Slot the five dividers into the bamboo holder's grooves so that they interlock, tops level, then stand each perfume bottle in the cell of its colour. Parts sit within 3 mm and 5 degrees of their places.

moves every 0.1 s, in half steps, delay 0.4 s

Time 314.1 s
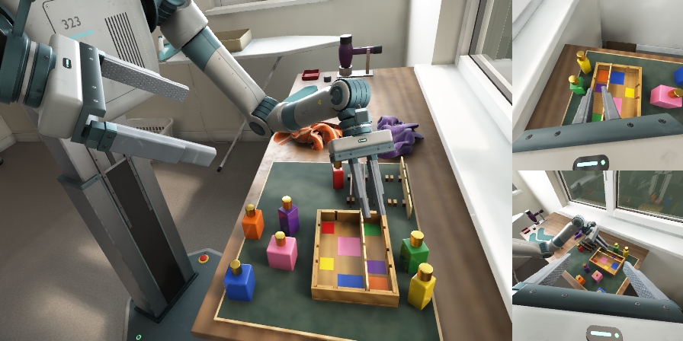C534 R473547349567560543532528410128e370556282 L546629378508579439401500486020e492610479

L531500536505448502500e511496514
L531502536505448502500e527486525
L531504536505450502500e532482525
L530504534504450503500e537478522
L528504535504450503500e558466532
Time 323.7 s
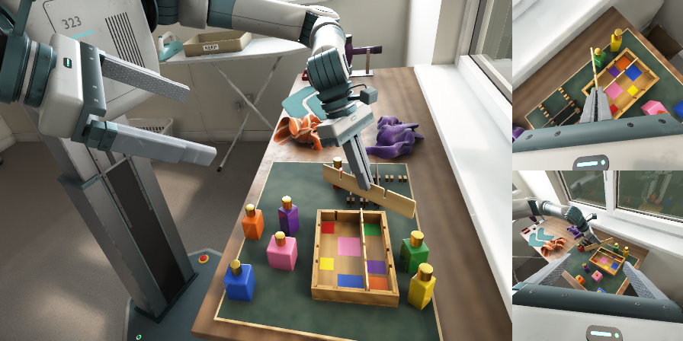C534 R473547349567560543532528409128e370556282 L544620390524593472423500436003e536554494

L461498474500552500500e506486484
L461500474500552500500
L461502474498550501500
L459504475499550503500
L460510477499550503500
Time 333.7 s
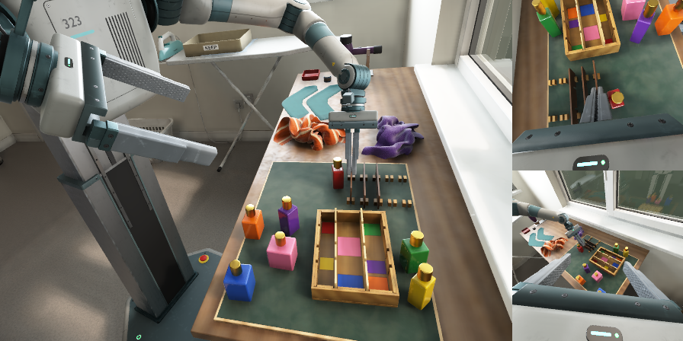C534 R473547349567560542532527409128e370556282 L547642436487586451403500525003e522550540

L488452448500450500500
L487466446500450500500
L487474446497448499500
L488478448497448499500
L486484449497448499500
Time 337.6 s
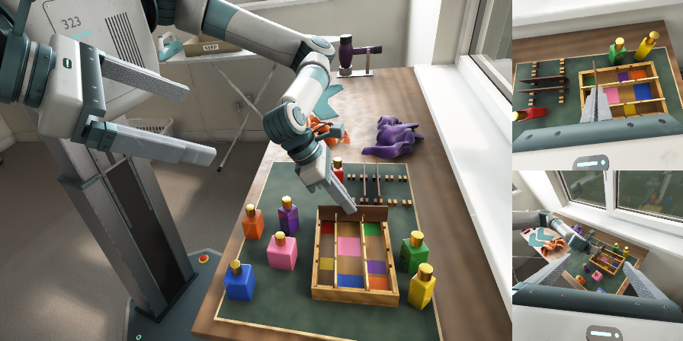C534 R473547349567560543532528410128e370556282 L536635390549586489479500402003e529570478

L499524503
L499530503
L499534503
L497538504
L499542503
L502546504
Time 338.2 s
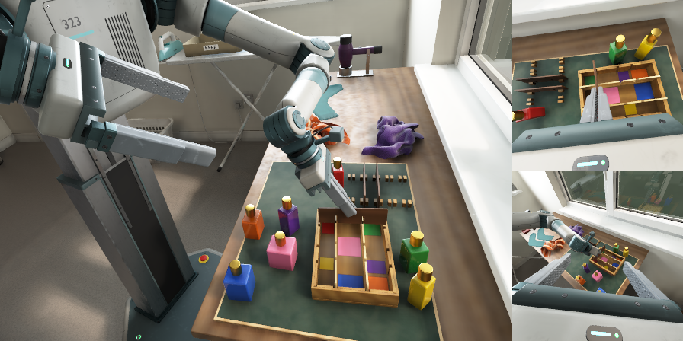C534 R473547349567560543532528409128e370556282 L536637390549586489479500402003e529571478

L504546503
L504538505
hold
hold
L500506504
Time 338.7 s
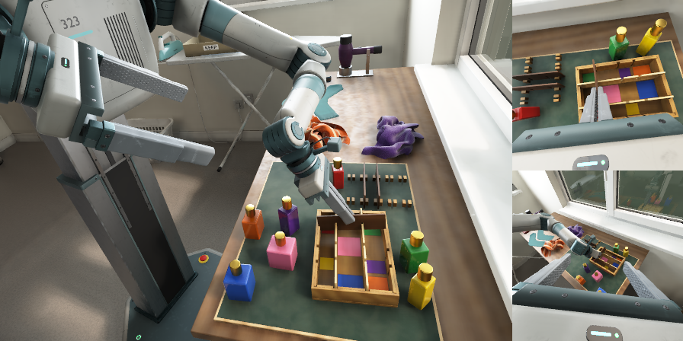C534 R472547349568560542532527409128e370556282 L536644390550586489479500402003e527575478

hold
hold
L500506504500500500517
hold
hold
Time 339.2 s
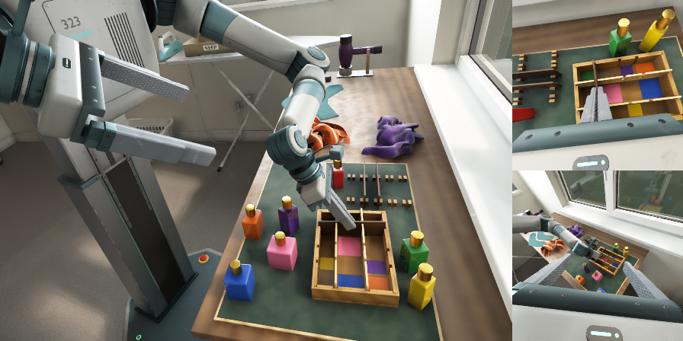C534 R473547349568560543532527409128e370556282 L536648390549586489479500402003e526576479

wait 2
L501500502
L499494503
L499478503
L499456503
L503426505500504500500e523462502
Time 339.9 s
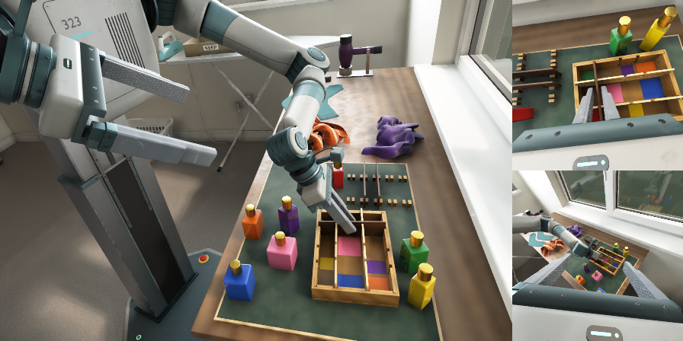C534 R473547349567560543532528410128e370556282 L536649390549587489479500402020e525577479

L507408510500508500500e530448512
L516410519500522500500
L524428531501534502500
L530452539501542502500
L531468541501546502500
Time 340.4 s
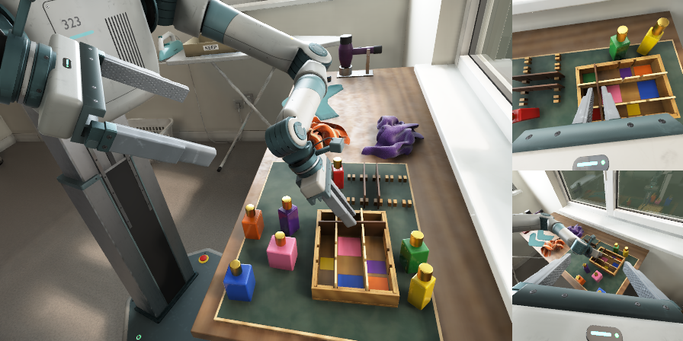C534 R473547349567560543532528410128e370556282 L536641391549586489478500402020e527574479

L531482541500548500500
L531490541500550500500
L530496543500550500500
L530500543500548500500e501454590
L530504543498548501500e498454583
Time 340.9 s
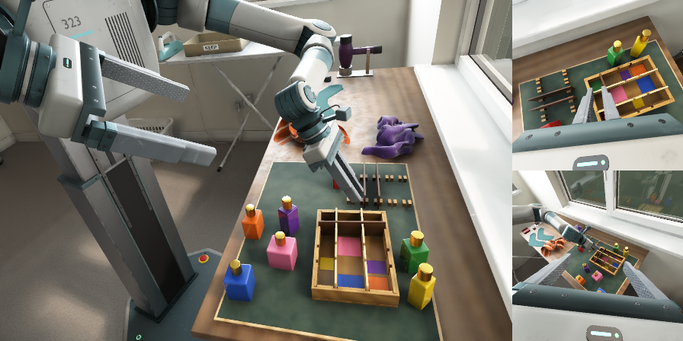C534 R473547349567560543532528410128e370556282 L542630397544587477455500411020e533563492

L530508543498548501500
L530508543498548501500
L529510542500548500500
L528512544500548500500
L527512542500550500500
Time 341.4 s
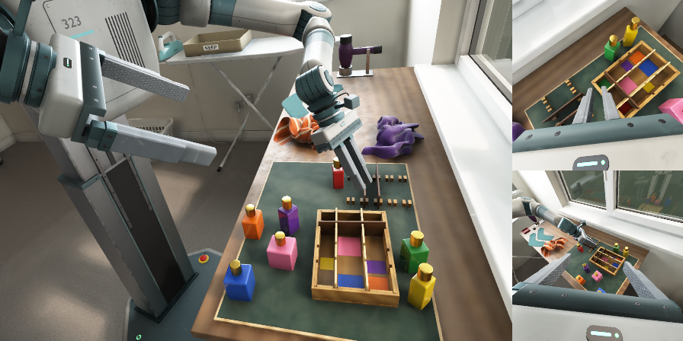C534 R473547349567560543532528410128e370556282 L548630405534587464427500432020e533554510

L528514544500550500500
L528514544500550500500e501460524
L529514546500548500500
L529516546498548501500
L529518546500548500500
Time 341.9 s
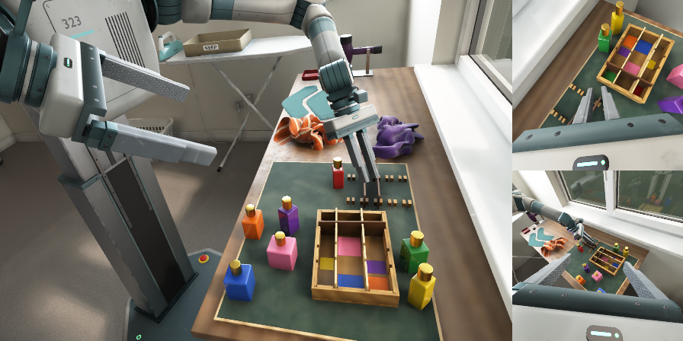C534 R473547349567560543532528409128e370556282 L554632414520587455408500460020e532546523

L529518546500548500500
L526518545500548500500
L523518542498548501500
L518516538498542501500
L514512529497534499500
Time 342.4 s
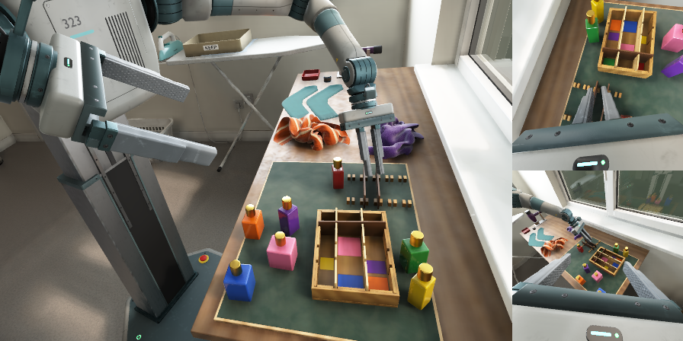C534 R473547349567560542532527409128e370556282 L560636423503587451400500493020e531540528

L510510520499522498500
L505510511
hold
L497504504500502500500
L498500501
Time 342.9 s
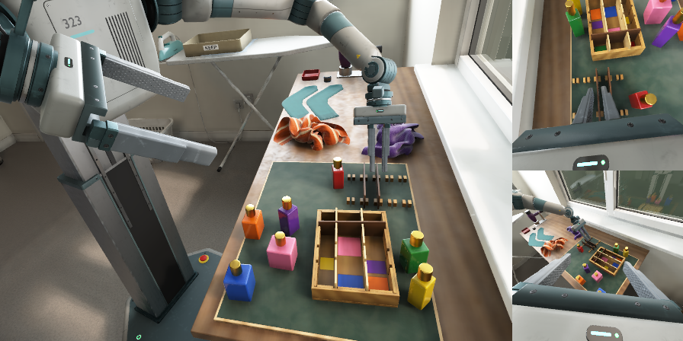C534 R473547349567560542532527409128e370556282 L564640431489587451402500522020e531543528

hold
hold
hold
hold
hold
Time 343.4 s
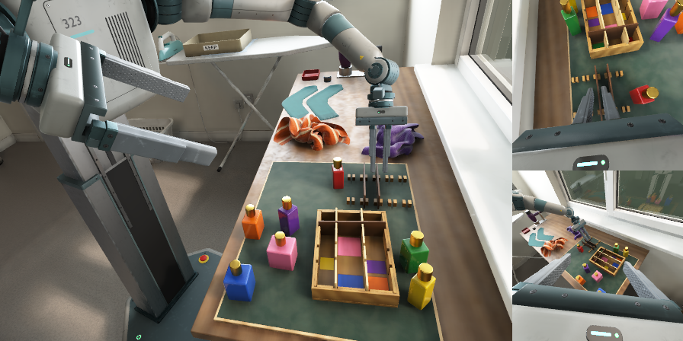C534 R473547349567560542532527409128e370555282 L565641432487586451403500525020e531544528

L497498499
hold
hold
L496514500
L495530498
L495542498
L497542499
L498532501
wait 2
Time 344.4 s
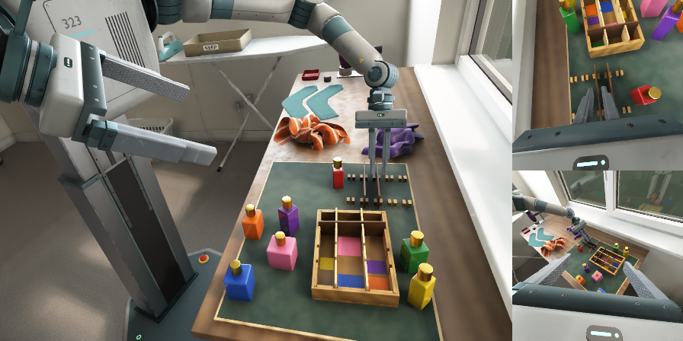C534 R473547349567560542532527409128e370556282 L565644431487587451403500525020e531545527

L498500501502500499480
hold
hold
L498498501500500500500
L498494501
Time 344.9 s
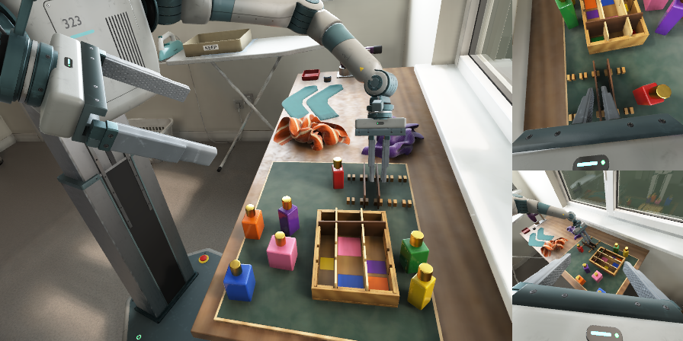C534 R473547349567560542532527409128e370555282 L565650431487586451403500525018e530549525

L498474501e505482502
L496448497500498500500
L490422483500486500500
L480408468500474500500
L471416449500462500500
L467432440500456500500
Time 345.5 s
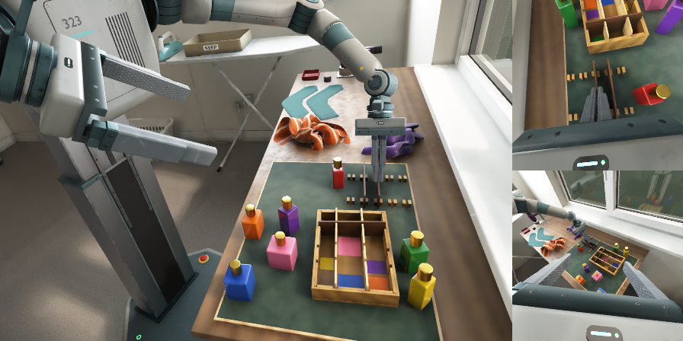C534 R473547349567560542532527409128e370556282 L565649431487587452403500525003e531548525

L465454437500452500500
L464466435498450501500
L466474434498450501500
L464480435498448501500
L464482435498448501500
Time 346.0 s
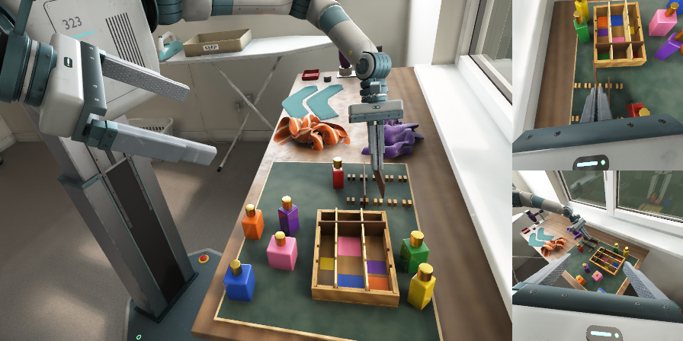C534 R473547349567560542532527409128e370556282 L561634424496587451400500508003e532538528

L465486437499448498500
L467488436499448498500
L467492436499448498500e512542423
L466494439497448499500e510542415
L464496440497448499500
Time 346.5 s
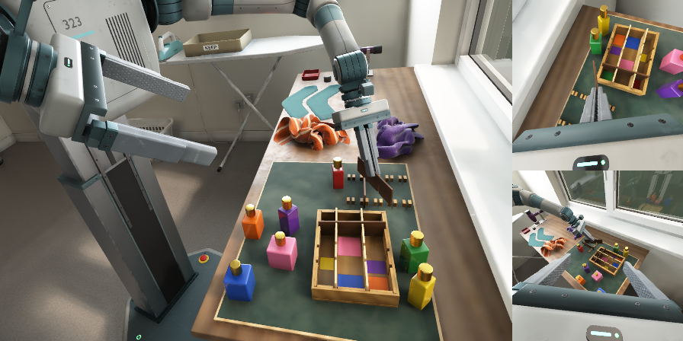C534 R473547349567560542532528409128e371556282 L554629411513587453404500473003e534538522

L462498440499448498500
L464500440499448498500
L462502440499450498500
L463504442499450498500
L461506443500450500500e485542381
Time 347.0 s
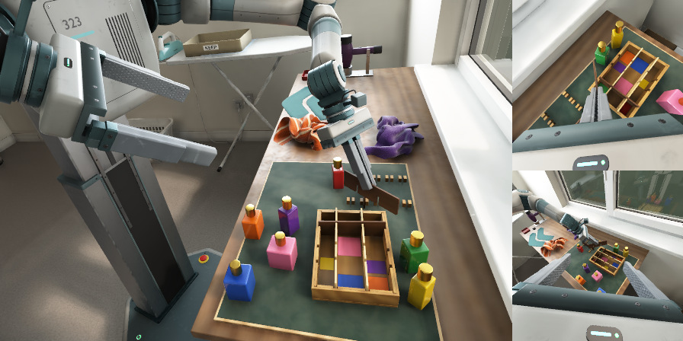C534 R473547349567560542532527409128e371556282 L548627398529587460419500441003e537546507

L461508443500450500500e478540377
L461512443500450500500e472540378
L463516447499452498500e466542383
L467518454499458498500
L474520464499466498500
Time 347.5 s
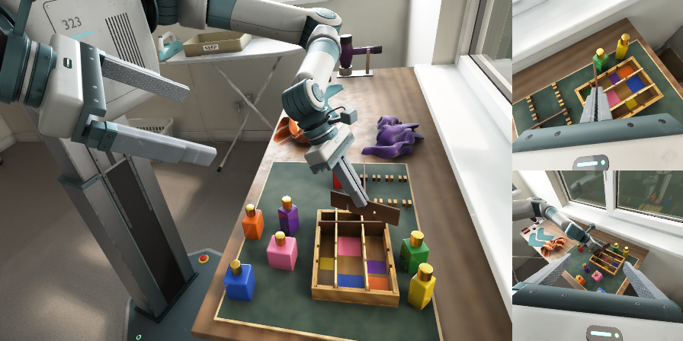C534 R473547349567560542532527409128e371556282 L541628386541587472445500417003e536556485

L481522478500478500500
L491520491
L496514497
hold
hold
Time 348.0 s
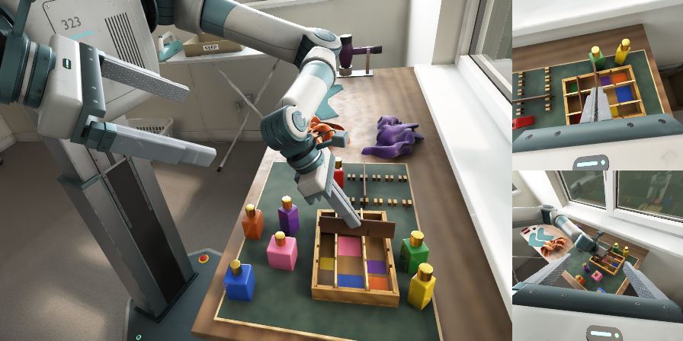C534 R473547349567560542532528409128e370556282 L534632375548587487474500403003e530564463

hold
hold
L497500504499500498500
L495502504
L495510504
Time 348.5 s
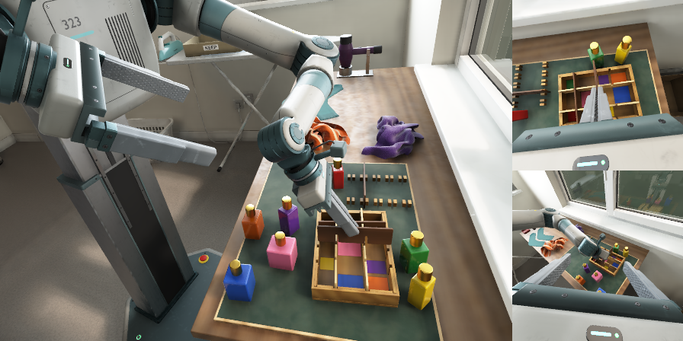C534 R473547349567560543532528409128e371556282 L533635373548587489479500402003e528566460

L495518504
L497524504
L499528503
L499532503
L499538503
L499542503
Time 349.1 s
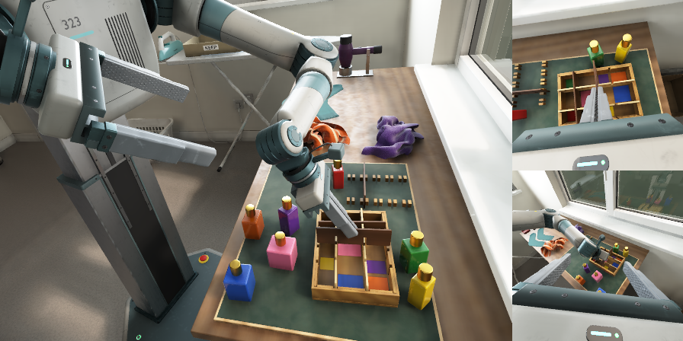C534 R473547349567560543532528409128e370556282 L532637373549586489479500402003e528567460

L499542503
L499538503
L499528503
L499518503
hold
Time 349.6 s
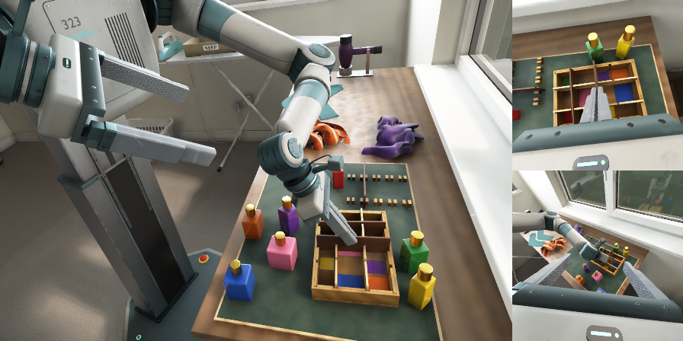C534 R473547349567560543532528409128e370556282 L532643374549586490479500402003e526570460

L499504503
hold
hold
L499504503500498500517
hold
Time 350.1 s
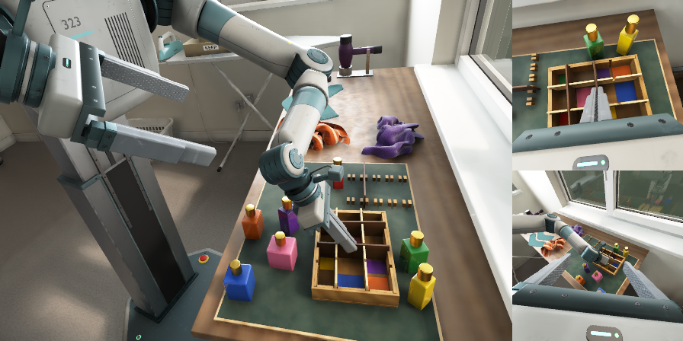C534 R473547349568560543532528409128e371556282 L532648373549586489479500402003e524573460

hold
hold
L499488503
L499472503
L501450502e515472499
L501426502e521460499
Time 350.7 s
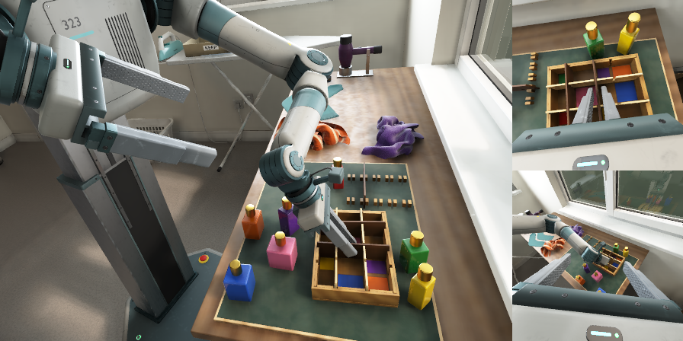C534 R473548349567560543532528410128e371556282 L532649373549586490480500402020e524573460

L503406507500496500500e526452499
L505390515499490498500e528444498
L513394531498480496500e531430496
L521412548499468494500e532422493
L528438562501458493500e531418492
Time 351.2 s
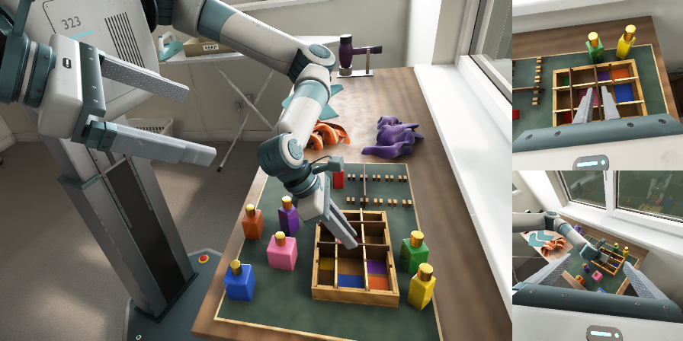C534 R473547349567560543532528410128e370556282 L532641373549586490480500402020e526570460

L531460569501452493500e526424490
L532474571501450493500e522428490
L530484572501450493500e517434490
L530492572503450492500e512448492
L528496573503450492500e509454491
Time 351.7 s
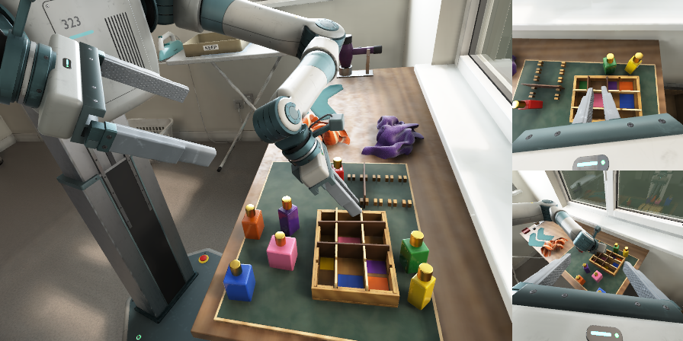C534 R473547349567560543532528409128e370556282 L536623381553585498498500400020e532556460

L528500573503450492500e507466497
L528504573503450492500
L528508573504450494500
L526512572504450494500
L526514572505450493500
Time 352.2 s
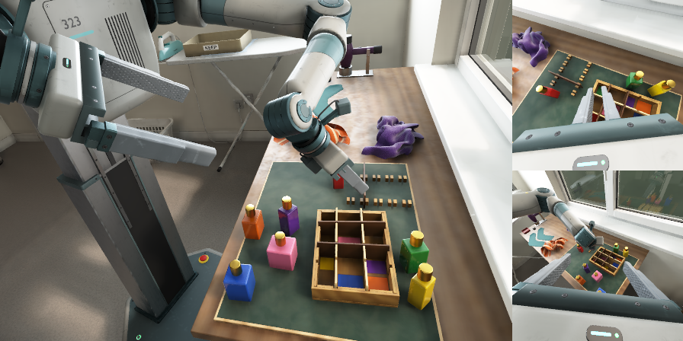C534 R473547349567560543532528410128e370556282 L542621395555582518532500405020e536544459

L524516573505450493500e500506504
L525518570505450493500e502496504
L525520570506450495500e502498508
L523524571506450495500
L521528572506452495500
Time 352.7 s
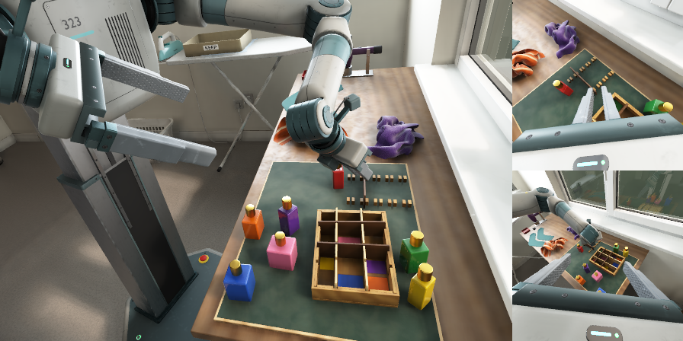C534 R473547349567560543532528409128e370556282 L548624409548578539563500422020e537544461

L520534570506452495500
L521540567505452497500
L518546560505456497500
L515550550505464497500
L509548538504474498500
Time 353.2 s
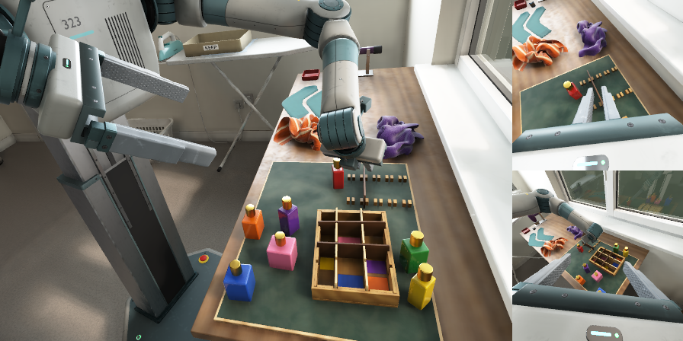C534 R473547349567560543532528409128e370556282 L553629423534575557586500449020e537545463

L504538522
L501524511
L500512504
hold
hold
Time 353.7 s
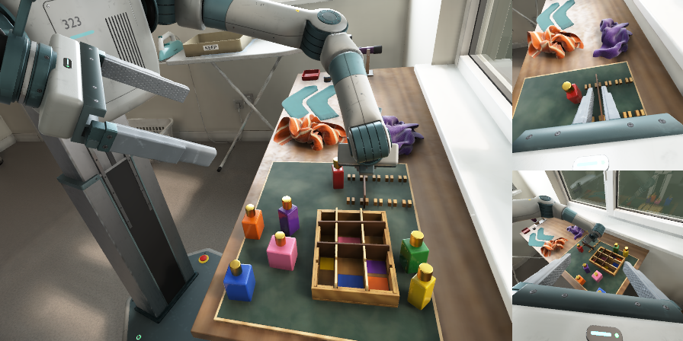C534 R473547349567560542532528409128e370556282 L556638434518572567596501474020e535553465

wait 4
L500500504
hold
hold
L499514503
L499530503
L498544501
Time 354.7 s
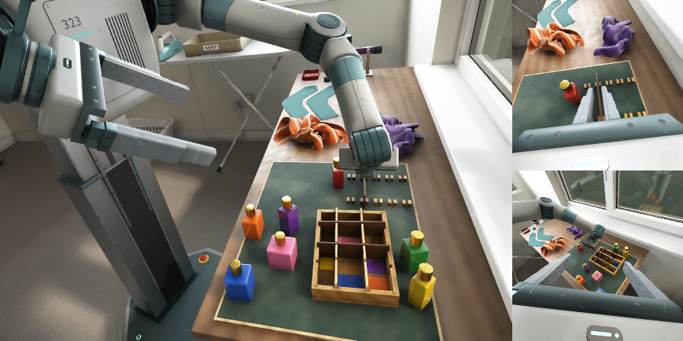C534 R473547349567560543532528409128e370556282 L556641434517572567597500475020e534555465

L498546501
L498532501
L499518503
hold
L499500503499500498480
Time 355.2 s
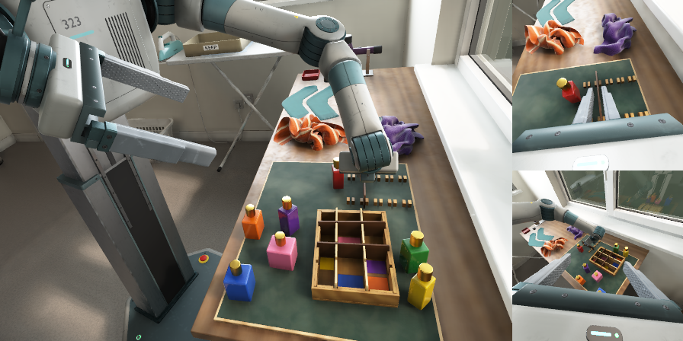C534 R473547349567560543532528409128e370556282 L556645435517572568597500475020e533557464

hold
hold
hold
L499494503
L498474501
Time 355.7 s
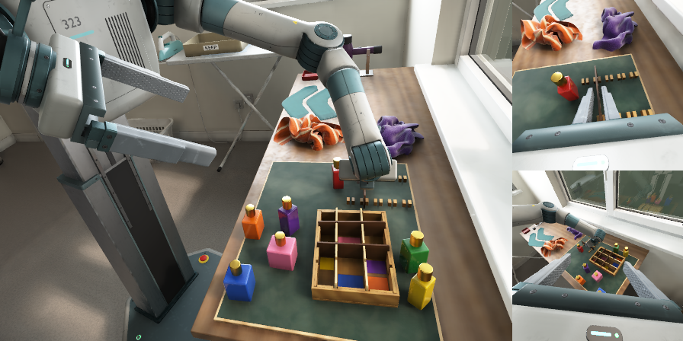C534 R473547349567560543532528409128e370556282 L556649435517572567597500475012e532559463

L498450496500504500500
L491432478500516500500
L484428457501530502500
L478438435501542502500
L473452426503548501500
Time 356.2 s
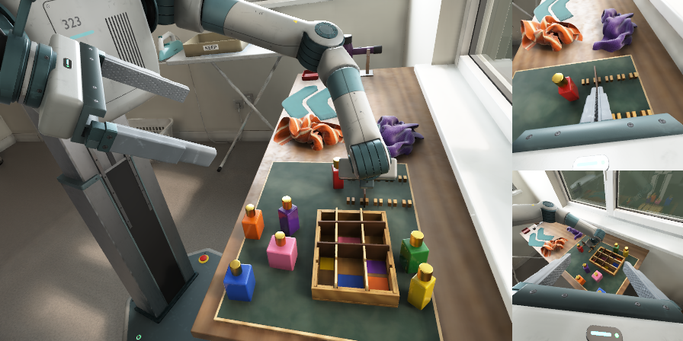C534 R473547349567560543532528410128e370556282 L556647434518572567597500475003e532559464

L473466422500550500500
L473474420500552500500e494476450
L473478420500552500500e492476451
L473482420500550500500e490478452
L473484420500550500500e488482452
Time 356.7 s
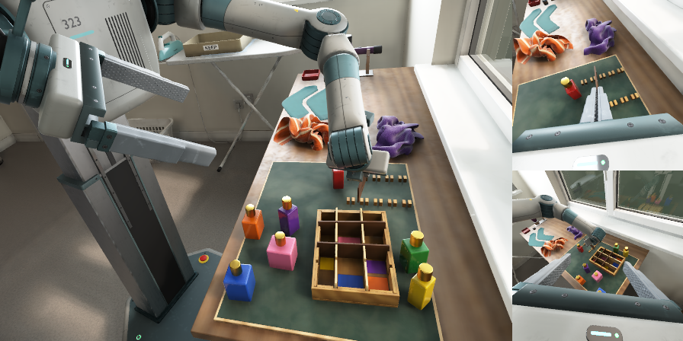C534 R473547349567560543532528410128e370556282 L553635424533572561588500452003e534552461

L472486418500550500500e487484455
L470490419500552500500e488482457
L469490417498552501500
L470492419498552501500
L469492417498550501500
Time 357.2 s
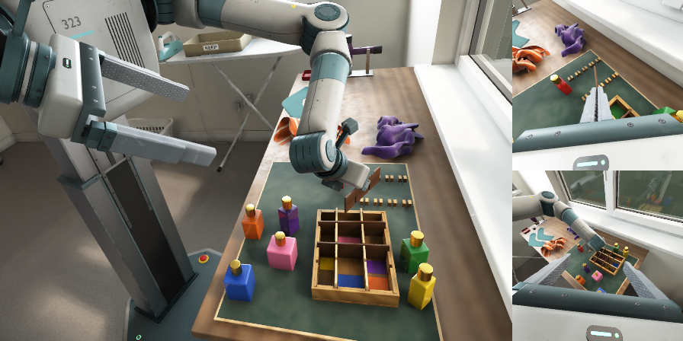C534 R473547349567560543532528410128e370556282 L548631407553571546565500424003e533547452

L467496418500550500500
L468496415500552500500
L466498416500552500500
L466500416500552500500e486484467
L465502417500550500500e487484469
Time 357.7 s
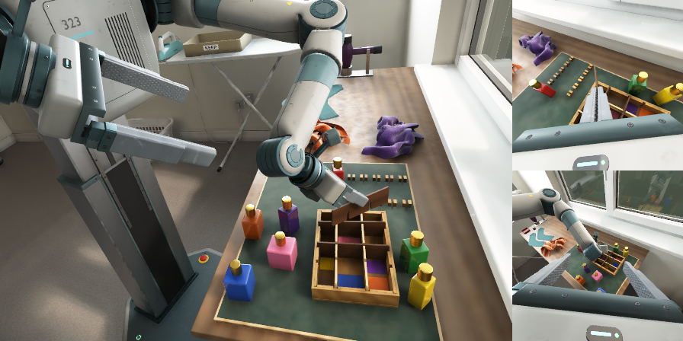C534 R473547349567560543532528410128e370556282 L542630390565572524534500406003e531544444

L466506421498550501500e488484470
L469510431498544501500e489494477
L475514443498536501500
L483518464
L491520482500512500500
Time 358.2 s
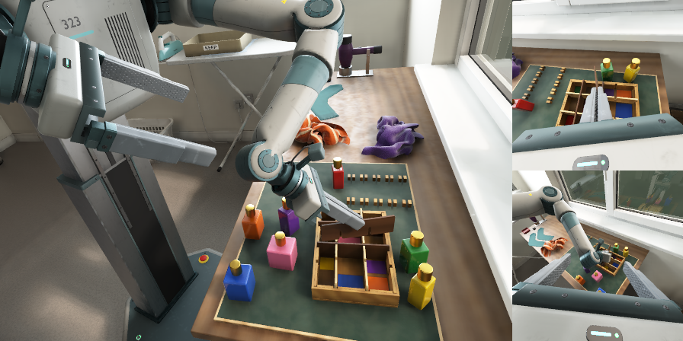C534 R473547349567560543532528409128e371556282 L535630372570572500499500400003e528541436

L496514495
hold
L499500503
hold
hold
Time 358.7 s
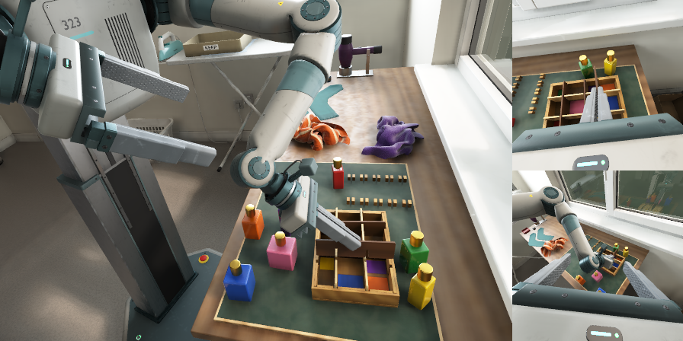C534 R473547349567560543532528409128e371556282 L531634363568572486480500402003e526541433

hold
L497500504
L497504504
L497512504
L499520503
L499526503
L499530503
L499532503
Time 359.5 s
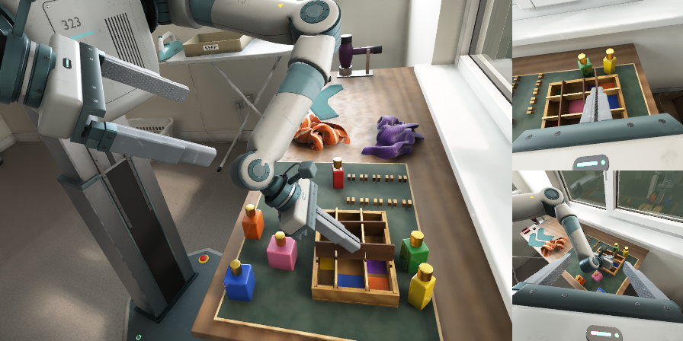C534 R473547349567560543532528410128e371556282 L531635363568572486479500402003e526542433

L499536503
L499540503
L499544503
L499538503e488522494
L499530503
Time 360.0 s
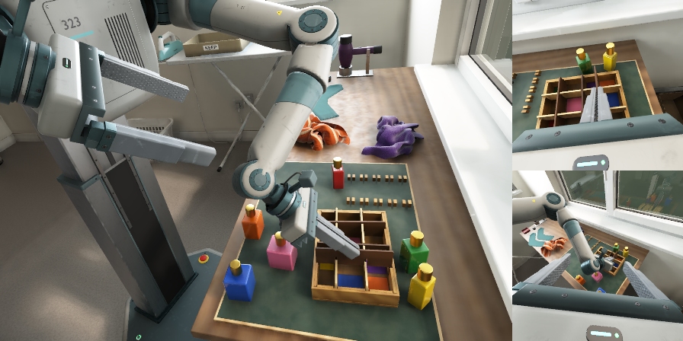C534 R473547349568560542532527409128e371556282 L531640363568572486479500402003e524546433

hold
hold
hold
hold
L499506503500500500517
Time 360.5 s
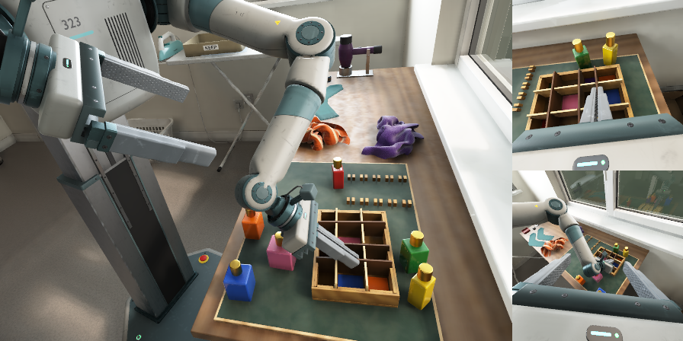C534 R473547349567560543532528410128e371556282 L531648363568571486479500402003e522551432

hold
hold
hold
L499492503
L499478503
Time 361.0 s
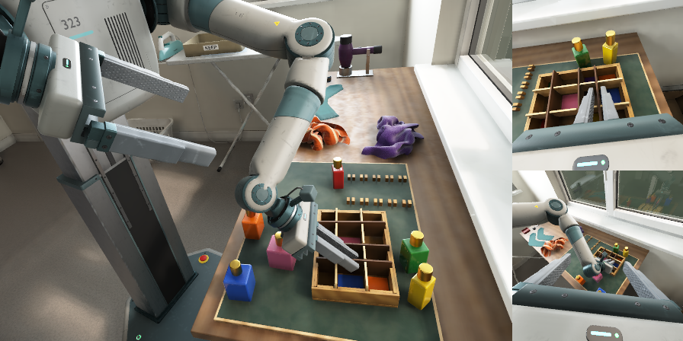C534 R473548349567560543532528409128e371556282 L531649363568572486479500402020e522551432

L500462504
L501448506
L504442513500500500493
L514446533
L523456558500500500487e535464545
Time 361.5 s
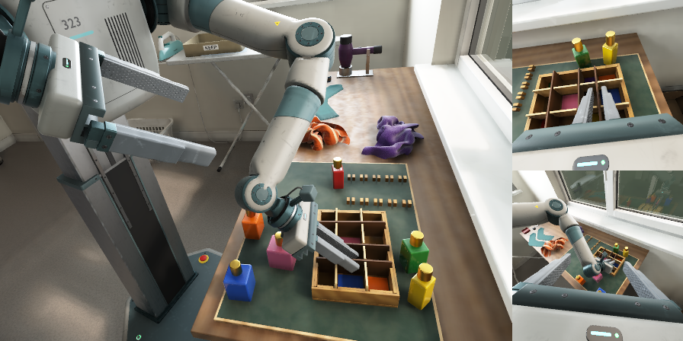C534 R473547349568560543532528409128e371556282 L531647363569571486479500402020e522551432

L537474586e543468566
L545488603499500498500e545474580
L545502603e540486583
L538510593e531494574
L528516567
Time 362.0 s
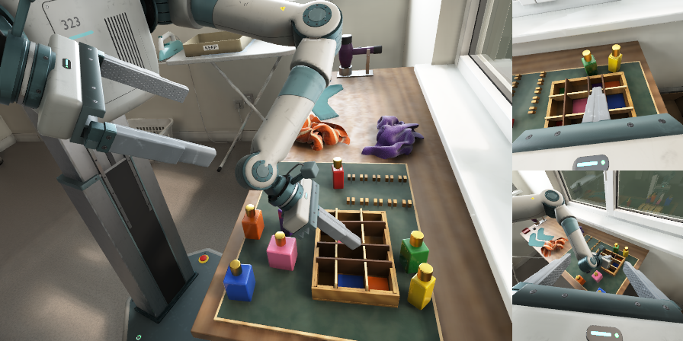C534 R473547349567560543532528410128e371556282 L533637368568571485479500402000e527544436

L517518545
L507514523
hold
hold
hold
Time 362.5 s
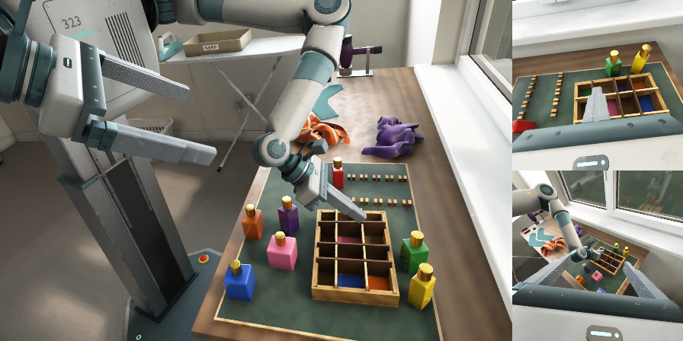C534 R473547349567560543532527409128e370556282 L541638386569571485479500402000e535540452

hold
L499506503
L501514502
L499520503
L499520503
L499516503
L499514503
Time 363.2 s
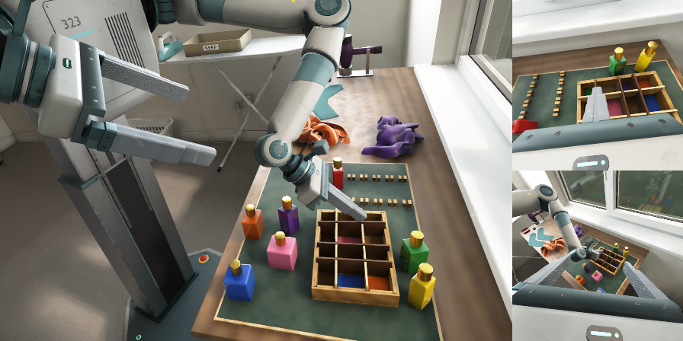C534 R473547349567560543532528409128e370556282 L542640388569571485479500402000e535542454

L499512503
L499512503
hold
hold
L505494497499504503500
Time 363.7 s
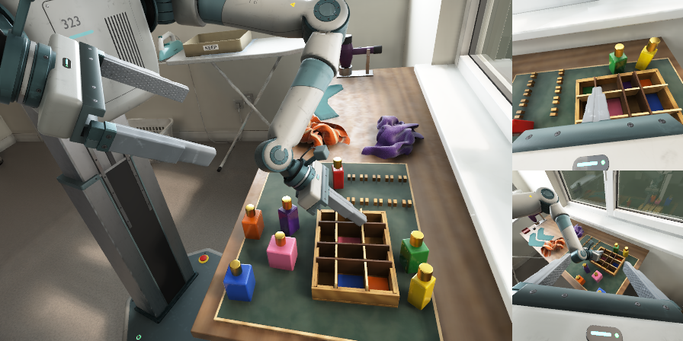C534 R473547349568560543532527409128e370555282 L542643388569571485479500402000e534544454

L514474489499510503514e510468506
L535454467500522500500e517444512
L554438447500536500519e520426519
L565434433499544498500e521422525
L569436427499550498514e521434539
